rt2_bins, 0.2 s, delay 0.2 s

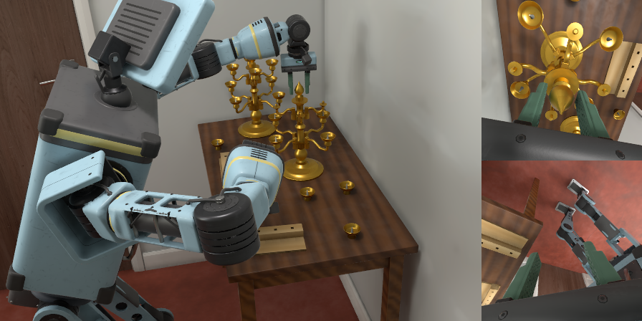R 333 -146 253, -25 20 -95, -72 -70 4, 60. L 631 464 307, 0 0 -100, -99 15 0, 40. Base. Camera 249 -1234 1055, 9 86 -50, 99 -14 -8

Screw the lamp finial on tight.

0 128 128 128 128 128 128 116 128 128 128 128 128 209 163 128 128 128
